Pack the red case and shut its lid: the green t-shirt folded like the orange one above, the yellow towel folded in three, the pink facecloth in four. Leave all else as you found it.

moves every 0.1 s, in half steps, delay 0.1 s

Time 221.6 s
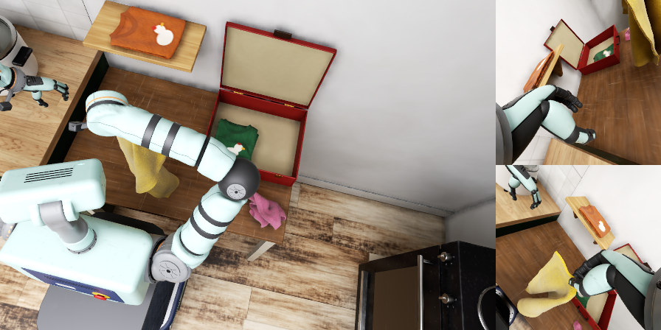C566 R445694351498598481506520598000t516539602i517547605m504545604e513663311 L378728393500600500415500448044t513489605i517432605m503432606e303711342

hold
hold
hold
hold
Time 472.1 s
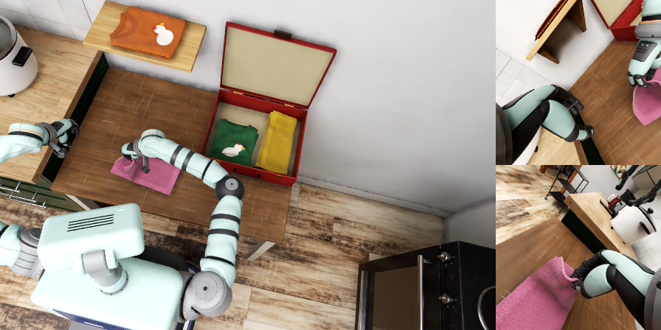C566 R427786372500600500405500531000t509539601i518546605m504548605e513741330 L386751373500600500477500403032t513483604i518438605m503439605e320709306

R475506506498500496500
R474508507499500494500
R475508506499500494500
R477510507
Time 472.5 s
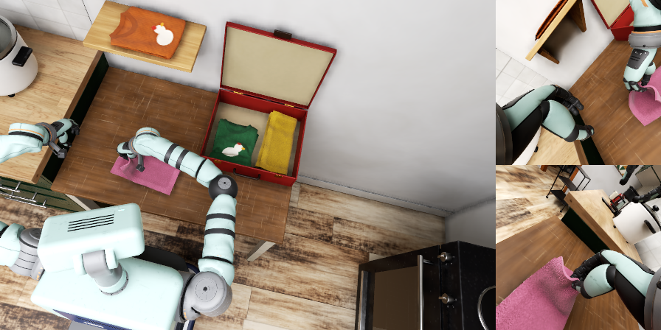C566 R422788374503600499405504531000t509539601i518546605m504548605e505741331 L386751373500600500477500403032t513483604i518438605m503439605e320709306

R478512505499502497500
R479514503500502496500
R481516504500500496500
R481518504
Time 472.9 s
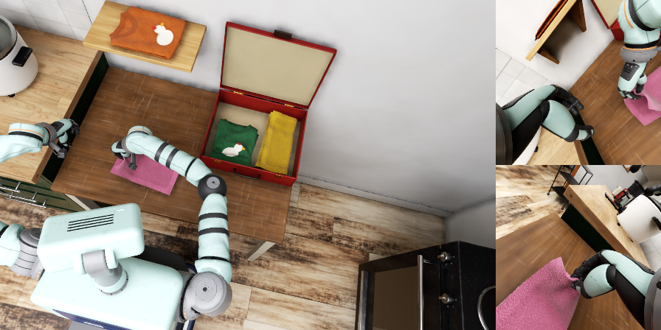C566 R418791375506600498405506532000t509539601i518546605m504548605e499742331 L386751373500600501477500403032t513483604i518438605m503439605e320709306

R481518504499500497500
R485520505
R486522503501500498500
R490522501
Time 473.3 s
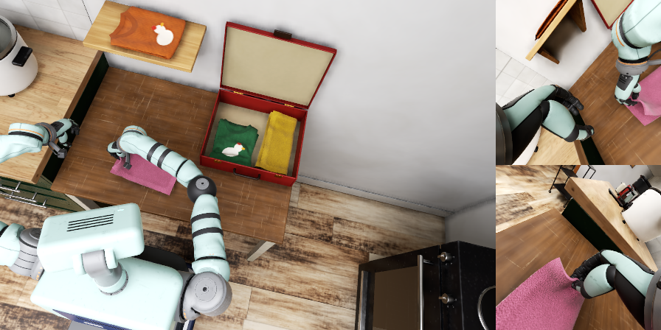C566 R414796377508600497405509531000t509539601i518546605m504548605e491745330 L386751373500600500477500403032t513483604i518438605m503439605e320709306

R491522499
R493524500500500500500e477504495
R496524500e476498497
R497512501t506515493i499487494m500493497e483498496
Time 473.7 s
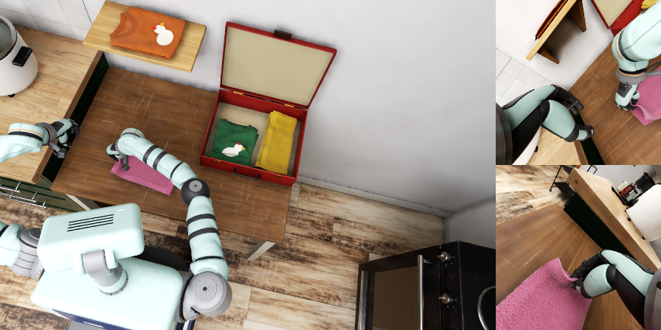C566 R411803378509600497405509531000t509539601i518546605m504548605e486747328 L386751373500600500477500403032t513483604i518438605m503439605e320709306

R497500498t504501500i500497498m500498499e488496500
Rt503488503i500507501m500505501e491494499
R499496497t503489503i499505501m500502500
Rt504483503i499510501m500508500
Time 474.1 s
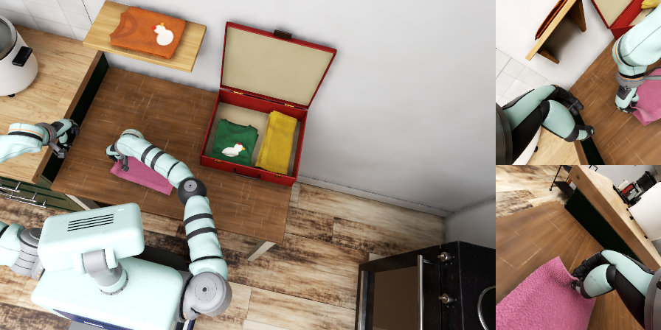C566 R410804378509600497405509531000t510537602i519547605m503549605e485745328 L386751373500600500477500403032t513483604i518438605m503439605e320709306

R499498497t502493501i499503500m500502500e491494499
Rt500493500i500506500m500507500
R498494499t499500500i500501500m500501500
Rt499495500i500506500m500506500
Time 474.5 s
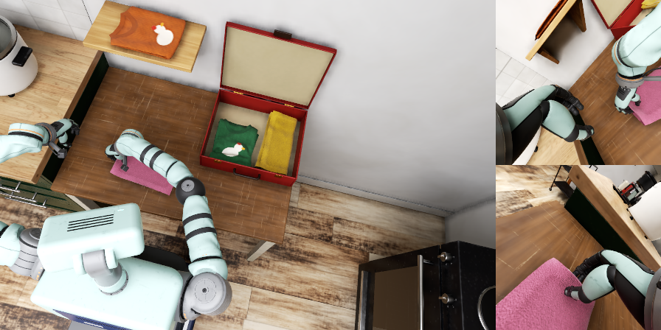C566 R410804378509600497405509531018t513524605i517554605m503554605e484744328 L386751373500600500477500403032t513483604i518438605m503439605e320709306

R499496497t500499500i500502500m500501500
Rt500493500i500507500m500507500
R499498497t500499500i500501500m500501500
Rt500493500i500506500m500506500
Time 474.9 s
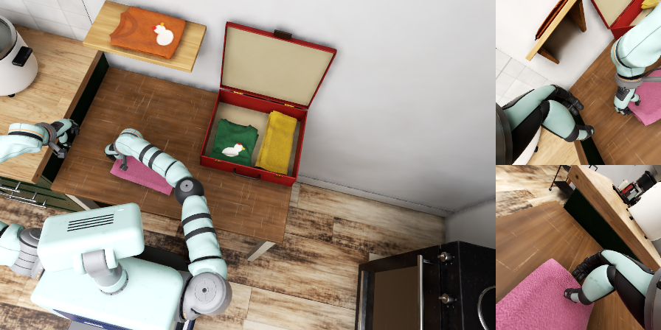C566 R409804379509600497405509531026t513521605i518559606m503558605e483744328 L386751373500600501477500403032t513483604i518438605m503439605e320709306

R499496497t500499500i500501500m500501500
R499496497t500493500i500506500m500506500
R499496497t500490500i500510500m500510500
Rt500486500i500513500m500514500
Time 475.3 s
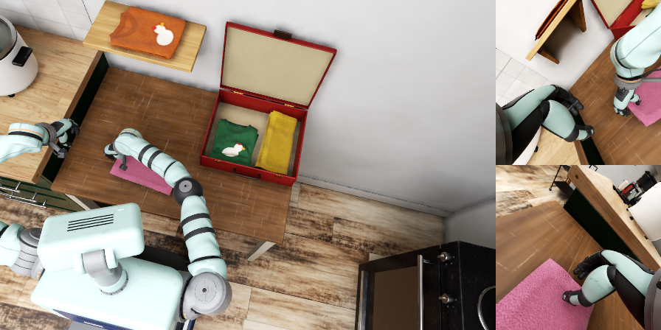C566 R408804379509600497405509531037t512515605i518564606m503564606e481744328 L386751373500600500477500403032t513483604i518438605m503439605e320709306

hold
hold
hold
hold
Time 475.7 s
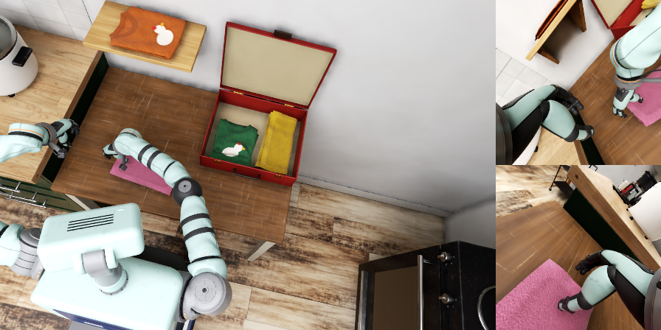C566 R408804379509600497405509531060t512503605i518575606m503576606e481744328 L386751373500600500477500403032t513483604i518438605m503439605e320709306

hold
R502500494
R501506491501500503500
R502508489502500504500
R504506490
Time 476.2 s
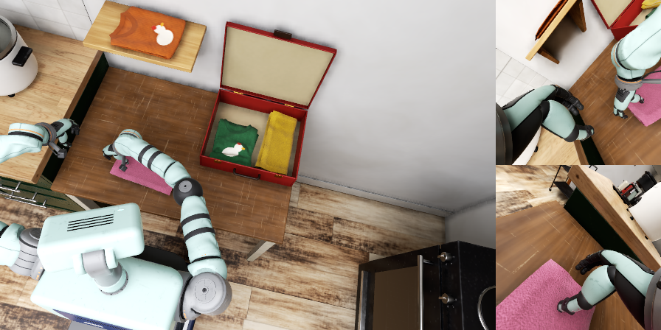C566 R408805378508600497405509531062t512502605i518576606m503577605e482745328 L386751373500600500477500403032t513483604i518438605m503439605e320709306

R502502494
hold
hold
hold
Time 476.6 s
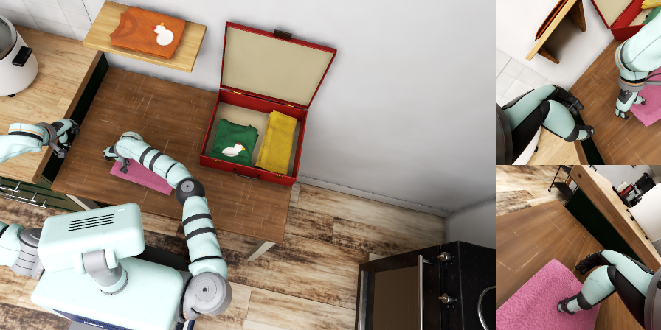C566 R408807378507600498405507531062t512502605i518576606m503577605e483746328 L386751373500600500477500403032t513483604i518438605m503439605e320709306

R502498497
R502500497
R502500497
R502500497
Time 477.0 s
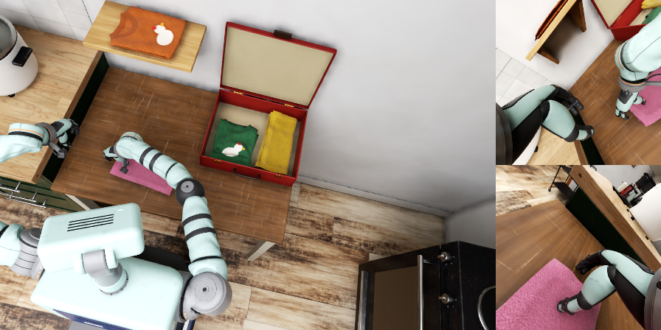C566 R408807378507600498405508531062t512502605i518576606m503577605e483746328 L386751373500600500477500403032t513483604i518438605m503439605e320709306

hold
R503500495
hold
R502500497t501500500
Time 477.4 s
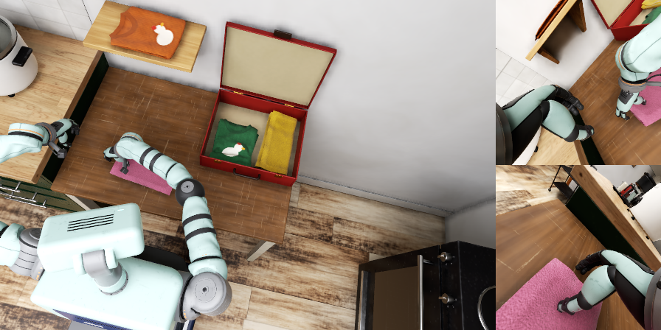C566 R408808378507600498405507531062t512502605i518576606m503577605e483746328 L386751373500600501477500403032t513483604i518438605m503439605e320709306

R502502497
hold
Rm500499500
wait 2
Rt501502500
R505502496t501512500i500494500m500496500
R506502494t501520499i500488500m500493500
R508502495t502530496i499480499m500488499
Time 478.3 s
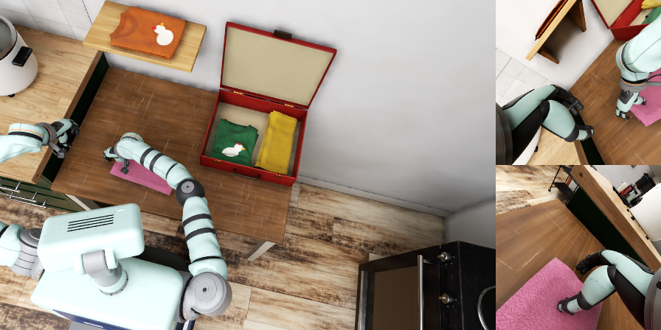C566 R408808378507600498405507531060t512503605i518576606m503577605e484747328 L386751373500600501477500403032t513483604i518438605m503439605e320709306

R508502495t502524496i500483498m500489499
R505502496499500497500t500492500i500504499m500501500
R505502496t499483501i501510500m500503501
R505500496t499478502i500511501
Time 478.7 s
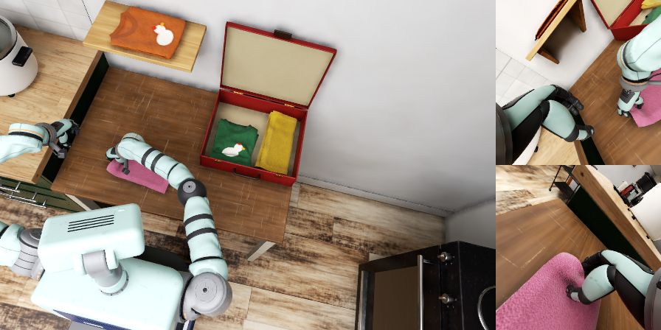C566 R409808377508600498405508531030t513523603i517563605m503567605e484746328 L387751373500600501477500403032t513483604i518438605m503439605e320709306

R508502495i500503501m500499501
R508502495498502499500t500490500
R508504495t500502500i500499500m500499500
R508504495499500497500t501516499i500492499m500497499
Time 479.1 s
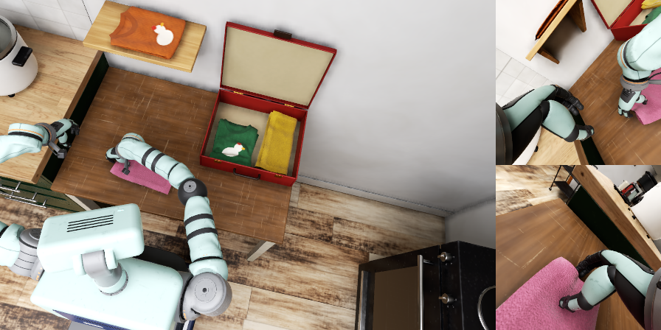C566 R410808377508600497406509532050t512506604i518569606m503568605e485746328 L386751373500600501477501403032t513483604i518438605m503439605e320709306

R508504495t502525497i500486498m500495499
R508504495t502532492i499479496m500491498
R508502495499500497500t502528492i499481496m500490498
R505500496499500497500t502522492i500486496m500490498
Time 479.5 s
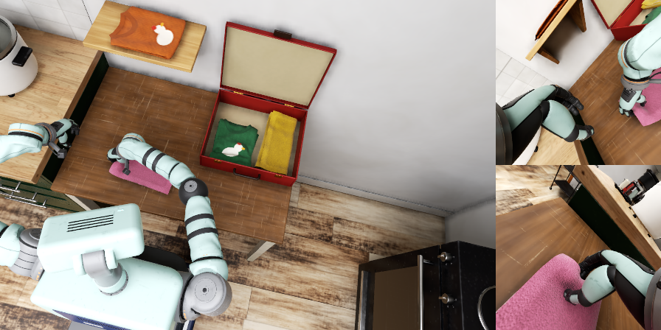C566 R411808376509600497406510532017t514529601i517555603m503562604e486746329 L386751373500600501477500403032t513483604i518438605m503439605e320709306

R505500496499500497500t501513496i500491498m500492499
R505502496499500497500t501508498i500494499m500494500
R506502494499500497500t500505499i500495500m500496500
R508502495498500496500t500502500i500496500m500498500
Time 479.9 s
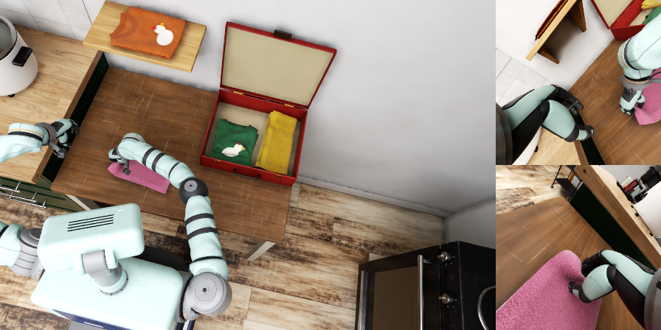C566 R412808376511599496406512532009t514533601i517553603m503556603e486745329 L386751373500600501477501403032t513483604i518438605m503439605e320709306

R508502495498500496500t500502500m500498500
R508502495499500494500t499500501i500497500
Rt500505499i500494499m500497500
R507502497500500496500t501510497i500491498m500495499
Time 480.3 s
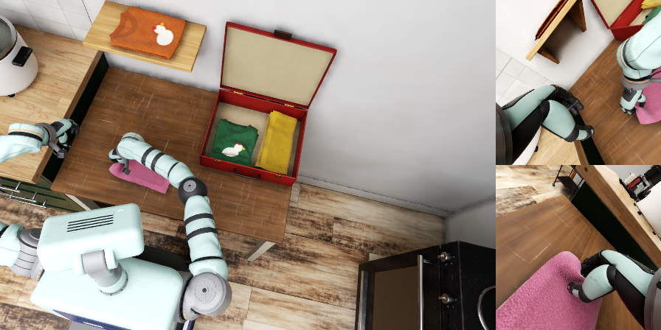C566 R413808376514599495406515531011t514531602i517553604m503556604e485745329 L386751373500600501477500403032t513483604i518438605m503439605e320709306

Rt502518492i500485495m501492498
R507502497499500497500t502522490i499483493m501491497
R505502496t502522489m500491497
Rt502522489
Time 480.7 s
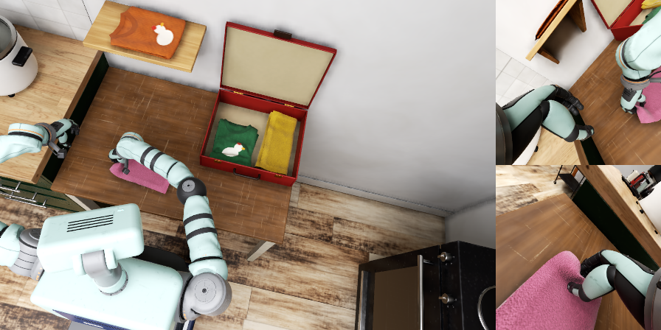C566 R413808376516599495407517532006t514532602i517550604m504551603e485744329 L386751373500600501477501403032t513483604i518438605m503439605e320709306

Rt502522489i501484494
Rt503523489m501494498
R502504497
Ri499483493m501493498
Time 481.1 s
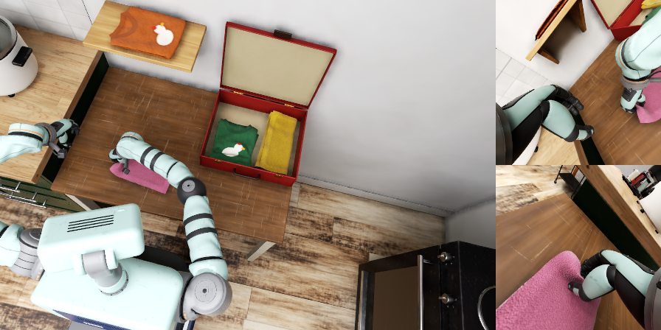C566 R413808376517598495407517532005t515533602i518550604m504551603e484744329 L386751373500600501477500403032t513483604i518438605m503439605e320709306

Rt502524488m500492498
R503502495
Rt503524488i502483493
hold
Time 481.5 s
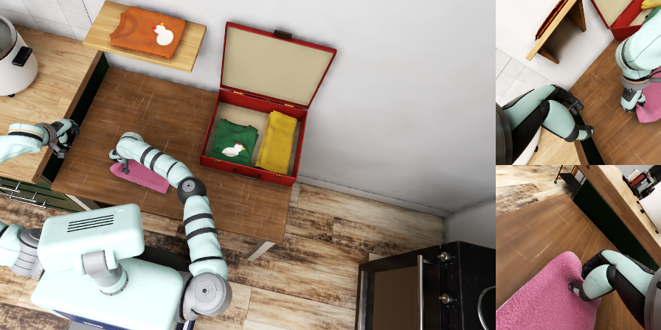C566 R413808376517598495407517531004t512533602i514549604m504550604e485744329 L386751373500600501477501403032t513483604i518438605m503439605e320709306

Ri503482493
Rt504525488
Rm500492497
Ri502482492
R502504497
R502492497t503526487
R503482495499500502500i497482492
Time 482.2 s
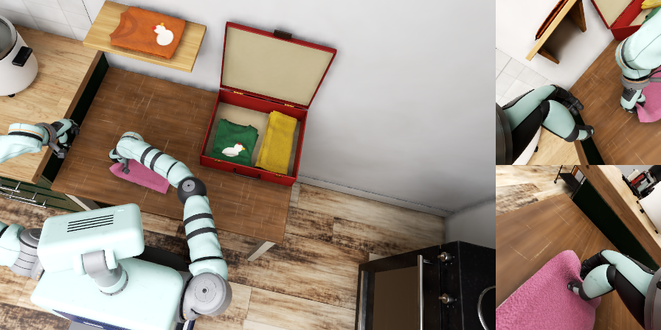C566 R413808376517598495407517532004t514533603i519549605m503550604e485744329 L386751373500600501477501403032t513483604i518438605m503439605e320709306

R505476496500500504500m501491496
R508470495
R509468494502500504500
R511468493501500506500
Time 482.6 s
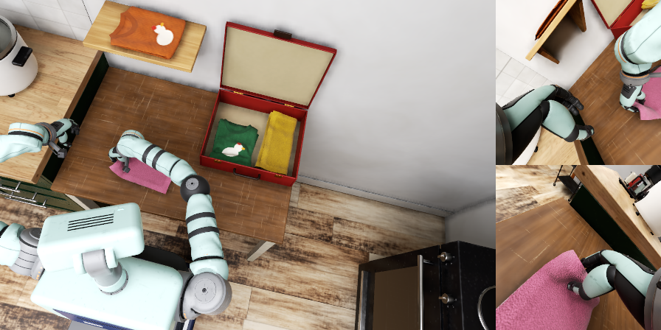C566 R414803376515599495406515532003t514533603i523547604m504550605e489741330 L386751373500600500477500403032t513483604i518438605m503439605e320709306

R514470492500500507500
R517472492503500507500
R520474491503500507500
R520476491502500508500
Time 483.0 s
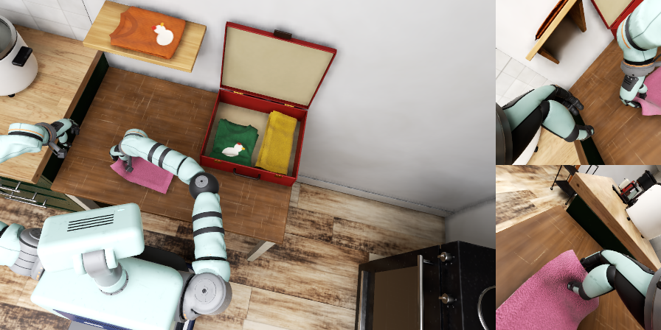C566 R417797375510599497406511532003t514533603i523547605m505550605e495738331 L386751373500600501477500403032t513483604i518438605m503439605e320709306

R521476492502500508500
R524478492502500508500
R525480490502500508500t502527486
R526482488502500508500
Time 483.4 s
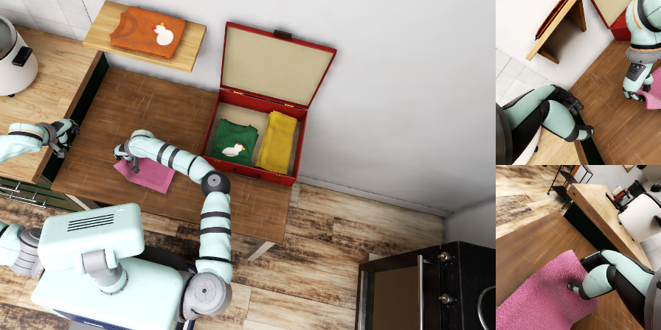C566 R421792373503600499405504532003t514533603i523547605m505550605e506736331 L386751373500600500477500403032t513483604i518438605m503439605e320709306

R521486490501500506500e530494498
R511492493501498503500e513496499
hold
R501496498500500500500
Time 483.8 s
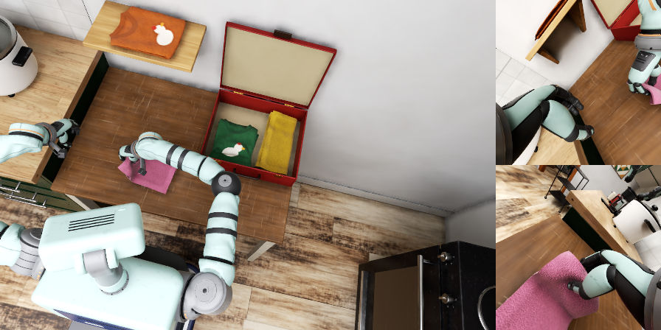C566 R425790372500600500405500531003t514533603i523547605m505550605e510735331 L387751373500600501477500403032t513483604i518438605m503439605e320709306

hold
hold
R514494492502500504500
R526492488504500509500
